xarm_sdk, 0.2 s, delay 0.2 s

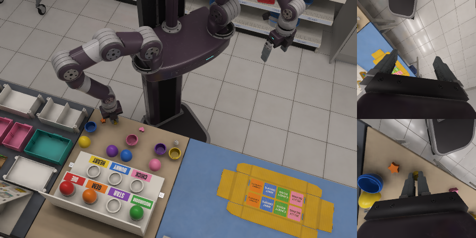R 50 -390 30, 0 1 -100, 16 99 1, 12. L 323 256 424, 0 0 -100, 0 100 0, 94. Base. Camera 850 -556 1405, -41 28 -87, 52 85 3
right.set_servo_cartesian([49.6, -389.5, 30.4, 179.3, 0.1, 170.5])
right.set_gripper_position(112)
left.set_servo_cartesian([323.4, 256.0, 424.3, 180.0, 0.0, 180.0])
left.set_gripper_position(850)
base.move(0.0, 0.0, 0.0)

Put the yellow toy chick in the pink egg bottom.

right.set_servo_cartesian([49.6, -390.2, 35.3, 179.4, 0.1, 170.5])
right.set_gripper_position(68)
left.set_servo_cartesian([323.6, 255.7, 424.2, 180.0, 0.0, 180.0])
